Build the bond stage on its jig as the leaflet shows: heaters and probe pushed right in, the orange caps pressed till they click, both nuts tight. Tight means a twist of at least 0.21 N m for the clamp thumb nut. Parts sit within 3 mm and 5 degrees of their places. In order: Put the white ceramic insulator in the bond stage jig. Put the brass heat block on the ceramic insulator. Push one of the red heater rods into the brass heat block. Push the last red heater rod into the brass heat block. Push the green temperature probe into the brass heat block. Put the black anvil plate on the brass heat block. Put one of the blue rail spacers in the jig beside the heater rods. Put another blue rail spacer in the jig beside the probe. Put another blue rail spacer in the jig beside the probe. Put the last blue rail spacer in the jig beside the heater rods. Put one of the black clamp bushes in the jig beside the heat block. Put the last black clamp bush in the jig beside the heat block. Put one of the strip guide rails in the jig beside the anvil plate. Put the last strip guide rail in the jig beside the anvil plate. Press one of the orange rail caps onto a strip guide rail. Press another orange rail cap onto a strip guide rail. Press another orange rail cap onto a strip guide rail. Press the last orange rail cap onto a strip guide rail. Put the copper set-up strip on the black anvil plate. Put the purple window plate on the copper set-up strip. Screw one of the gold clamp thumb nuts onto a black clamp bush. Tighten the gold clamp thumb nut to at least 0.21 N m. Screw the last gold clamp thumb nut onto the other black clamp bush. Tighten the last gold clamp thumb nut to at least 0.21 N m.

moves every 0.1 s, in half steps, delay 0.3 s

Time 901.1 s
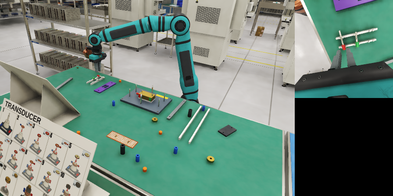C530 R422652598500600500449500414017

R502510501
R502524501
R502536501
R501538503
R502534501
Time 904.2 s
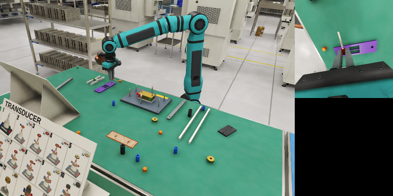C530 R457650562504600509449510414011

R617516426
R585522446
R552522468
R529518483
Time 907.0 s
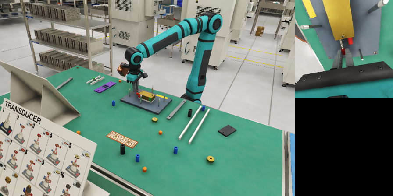C530 R493655537508599512450515415011

R517498493
R517498493
R517498493
R517498493
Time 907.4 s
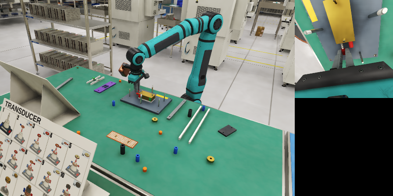C530 R495655536508599512450514415011

R517496493
R514496494
R514496494
hold
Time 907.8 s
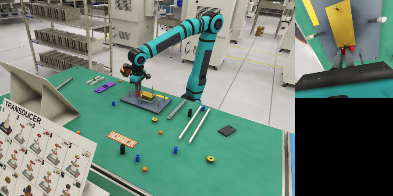C530 R498655535508599512450515415011

hold
hold
R504498500501500498514
R504498500500500500506
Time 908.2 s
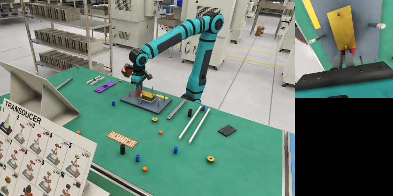C530 R499655534508599512450515415011

hold
R501486498
R502470501
R487448509
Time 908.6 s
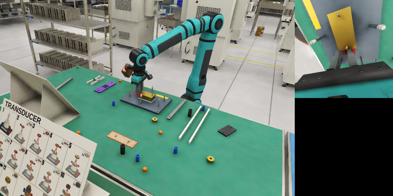C530 R500655534508599513450515415017

R465430525
R429430548497500501500
R396438569495500502500
R371454585
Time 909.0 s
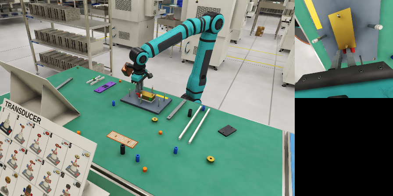C530 R499651534507599513450515415017

R357468594494500504500
R351480598495498506500
R347488601493498505500
R347492601495498506500
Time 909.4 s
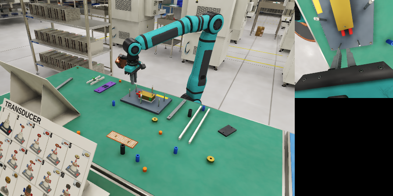C530 R484642544507599510450512414017

R347496601493500505500
R347500601494500508500
R347504601494500508500
R347510601495500506500
